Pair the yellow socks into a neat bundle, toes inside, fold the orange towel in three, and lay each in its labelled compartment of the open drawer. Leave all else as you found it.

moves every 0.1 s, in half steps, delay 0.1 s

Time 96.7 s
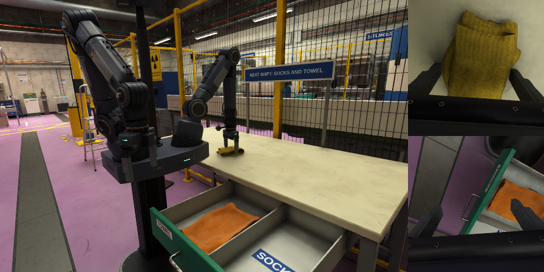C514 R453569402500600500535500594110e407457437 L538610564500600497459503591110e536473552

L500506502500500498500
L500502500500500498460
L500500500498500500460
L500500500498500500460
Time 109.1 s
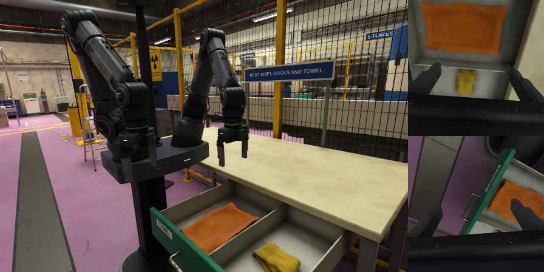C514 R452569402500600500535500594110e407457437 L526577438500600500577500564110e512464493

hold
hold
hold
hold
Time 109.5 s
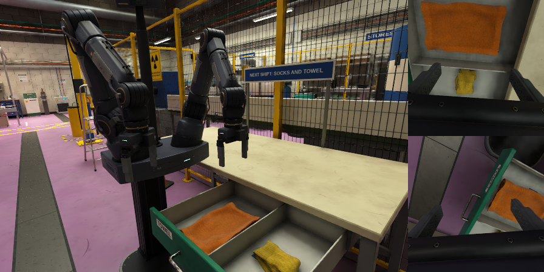C514 R452569402500600500535500594110e407457437 L526577438500600500577500564110e512464492

hold
hold
hold
hold
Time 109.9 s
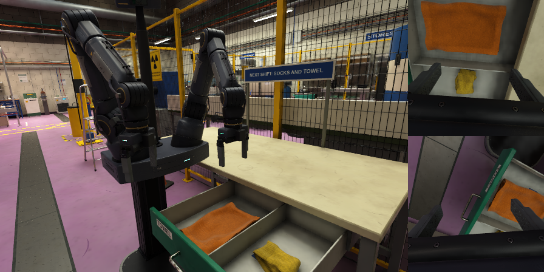C514 R452569402500600500535500594110e407457437 L526577438500600500577500564110e512464492

done
